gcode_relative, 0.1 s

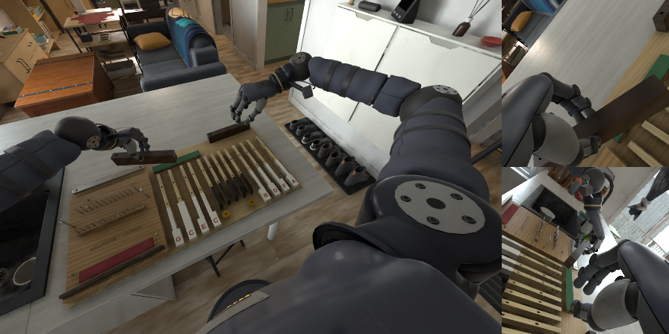R 520 -280 1132, 12 42 -90, 24 87 43, 13, tips 15 33 125, 24 61 125, 7 61 125, -10 41 66, -22 39 60. L 656 30 1040, 4 -2 -100, -87 50 -4, 20, tips 15 -30 124, 24 -65 125, 6 -65 125, -10 -42 56, -22 -42 51. Base. Camera 113 -41 1499, 51 -34 -79, -55 -83 0

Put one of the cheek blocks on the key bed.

T2 G91 G1 X-13.2 Y23.4 Z6.0 A0.3 B-0.3 C-5.9 S5.0
